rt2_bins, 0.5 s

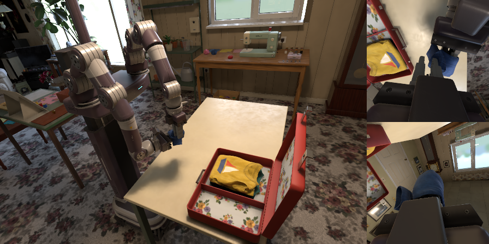R 417 -34 183, 48 88 -5, -87 48 14, 8. L 445 -83 220, 0 0 -100, -88 47 0, 17. Base. Camera 854 -727 770, -42 73 -54, 89 44 -11

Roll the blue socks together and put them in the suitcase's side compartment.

0 128 128 128 128 128 128 255 130 130 143 127 129 126 223 128 128 128
